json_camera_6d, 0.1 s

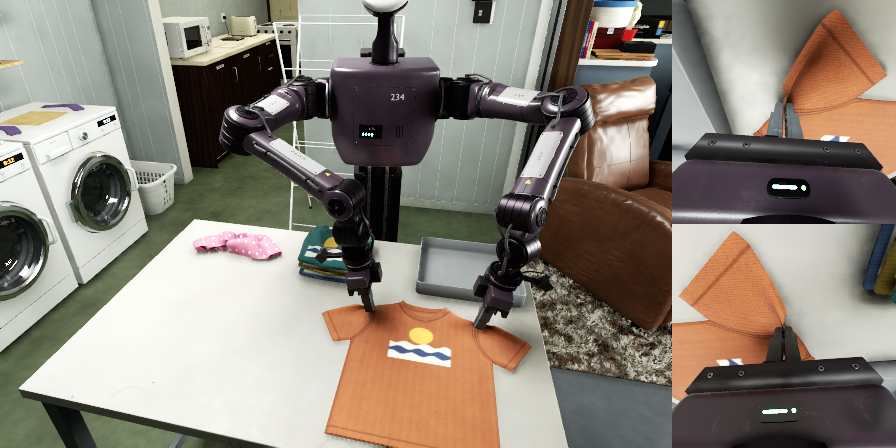R 79 194 1034, 22 86 46, 22 -50 83, 2. L 327 223 981, -19 82 53, -23 49 -84, 3. Base. Camera 1513, -1 -86 -51
{"right": {"position": [0.079, 0.194, 1.034], "rotation": [-0.949, 0.082, 0.303, 0.223, -0.503, 0.835], "gripper": 0.002}, "left": {"position": [0.327, 0.223, 0.981], "rotation": [0.956, 0.279, -0.092, -0.225, 0.494, -0.840], "gripper": 0.003}, "base": [0.000, 0.000, 0.000]}

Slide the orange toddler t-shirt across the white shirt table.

{"right": {"position": [0.078, 0.184, 1.027], "rotation": [-0.949, 0.082, 0.303, 0.223, -0.503, 0.835], "gripper": 0.003}, "left": {"position": [0.327, 0.213, 0.973], "rotation": [0.956, 0.279, -0.093, -0.225, 0.493, -0.841], "gripper": 0.004}, "base": [0.000, 0.000, 0.000]}
